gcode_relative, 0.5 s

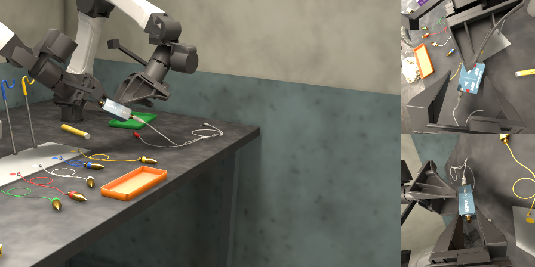R 330 78 120, 22 81 -54, -5 -54 -84, 30. L 344 108 126, -13 -65 -75, -73 57 -37, 72. Camera 1088 -1066 413, -39 89 -25, 91 41 6

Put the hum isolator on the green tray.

T1 G91 G1 X0.0 Y0.0 Z0.0 A0.0 B0.0 C0.0 S19.7
T2 G91 G1 X-8.7 Y-11.1 Z-0.5 A0.9 B0.5 C-0.9 S71.5
